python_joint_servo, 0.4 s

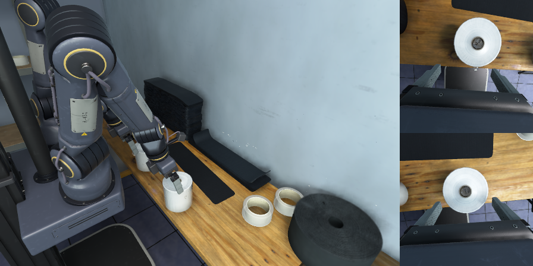R joints 64 10 52 147 -78 24 58, 288 -264 123, 26 0 -97, -3 -100 0, 110. L joints -79 39 -34 138 -15 14 62, 269 26 122, 26 -1 -97, -2 -100 0, 110. Torso joints 502. Camera -8 -796 669, 53 67 -51, 78 -62 1
right.servo_j([1.110, 0.183, 0.910, 2.574, -1.359, 0.425, 1.009])
right.gripper.move(0.110)
left.servo_j([-1.379, 0.679, -0.588, 2.415, -0.265, 0.238, 1.075])
left.gripper.move(0.110)
torso.move(0.502)

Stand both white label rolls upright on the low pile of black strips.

left.servo_j([-1.335, 0.711, -0.553, 2.336, -0.254, 0.275, 1.059])
left.gripper.move(0.109)
